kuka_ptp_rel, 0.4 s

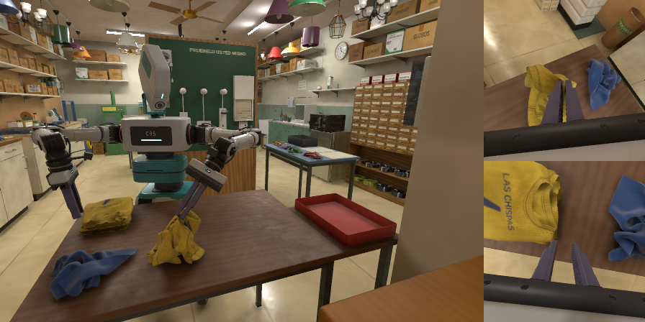R joints 96 26 -93 71 -77 91 -66, 537 -136 921, -9 10 -99, 93 37 -5, 30. L joints 94 58 -92 82 108 -47 19, 653 267 976, 54 -47 -69, -14 -87 48, 6. Torso joints 315. Base. Camera 1320 451 1306, -97 0 -24, 0 100 0

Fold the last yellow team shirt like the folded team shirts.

R: PTP_REL {A1 -0.25, A2 0.00, A3 -0.09, A4 -0.03, A5 -0.13, A6 -0.24, A7 -0.07}
L: PTP_REL {A1 8.26, A2 7.94, A3 -1.09, A4 14.86, A5 -10.52, A6 -2.26, A7 11.77}
L: GRIP(6.8)
SET_torso({t1 2.5})
